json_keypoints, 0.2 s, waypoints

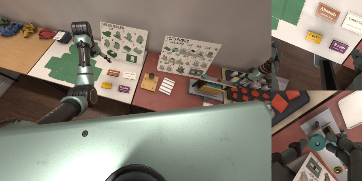R 355 -741 211, 0 0 -100, -64 77 0, 34, tips 0 -26 145, 12 24 146, -12 25 147. L 590 192 266, 0 0 -100, 0 -100 0, 126, tips 0 75 145, 12 -74 147, -12 -74 147. Base. Camera 112 -9 832, 39 -4 -92, -11 -99 0
{"right": {"points": [355.5, -741.4, 331.2, 372.0, -762.0, 211.1, 337.8, -720.5, 211.3], "thumb": [0.0, -26.2, 145.2], "index": [11.5, 24.5, 146.3], "middle": [-11.5, 24.7, 146.5]}, "left": {"points": [590.0, 191.7, 385.7, 589.8, 118.8, 265.7, 589.7, 264.9, 265.8], "thumb": [0.0, 75.1, 145.4], "index": [11.5, -74.1, 146.5], "middle": [-11.5, -74.1, 146.5]}, "base": [0.0, 0.0, 0.000]}

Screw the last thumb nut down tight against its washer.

{"right": {"points": [355.6, -741.0, 331.4, 372.0, -761.0, 211.4, 339.9, -720.6, 211.4], "thumb": [0.0, -24.2, 145.2], "index": [11.5, 22.5, 146.3], "middle": [-11.5, 22.7, 146.5]}, "left": {"points": [589.8, 191.7, 385.8, 589.7, 118.8, 265.7, 589.6, 264.9, 265.9]}, "base": [-0.2, 0.1, 0.000]}
